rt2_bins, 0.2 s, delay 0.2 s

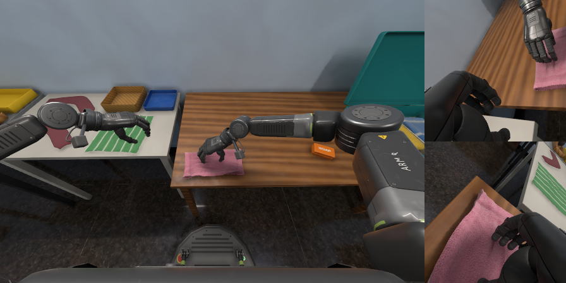R 432 1 35, 0 0 -100, -4 100 0, 59, tips 15 10 124, 21 84 125, 4 84 125, -13 85 122, -28 86 109. L 451 275 173, 12 -17 -98, -57 79 -21, 36, tips 15 -21 124, 21 -72 125, 4 -72 125, -13 -73 122, -28 -74 110. Base. Head 0 48. Camera 102 2 588, 62 0 -78, 0 -100 0

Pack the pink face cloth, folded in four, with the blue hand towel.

0 128 129 123 128 128 128 96 128 128 128 128 128 128 128 128 128 128 128 128 128 128 128 128 128 128 128 128 128 160 128 128 128 128 128 128 128 128 128 128 128 128 128 128 128 128 128 128 128 128
